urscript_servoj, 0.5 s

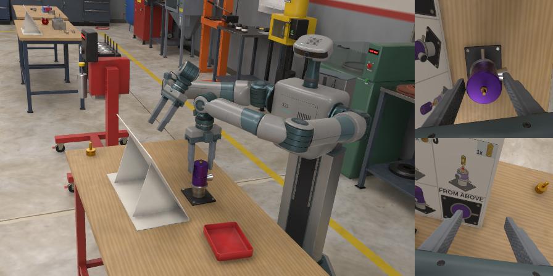R joints 77 59 -50 126 -112 108 68, 593 -372 207, 53 -13 -84, -25 -97 0, 80. L joints 97 4 -85 81 -84 96 -27, 601 -89 125, 0 0 -100, -96 26 0, 72. Torso joints 631. Base. Camera 1651 908 850, -68 -63 -38, -70 71 8
servoj([1.3487, 1.0375, -0.8643, 2.2004, -1.9593, 1.8911, 1.1826]) # right
rq_move(96) # right
servoj([1.6873, 0.0629, -1.4919, 1.4213, -1.4744, 1.6732, -0.4706]) # left
rq_move(112) # left
set_torso([0.631])
set_base([0.000, 0.000, 0.0000])

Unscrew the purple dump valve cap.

servoj([1.6639, 0.0630, -1.4565, 1.4228, -1.5014, 1.6998, -1.7663]) # left
set_base([0.000, 0.000, -0.0002])
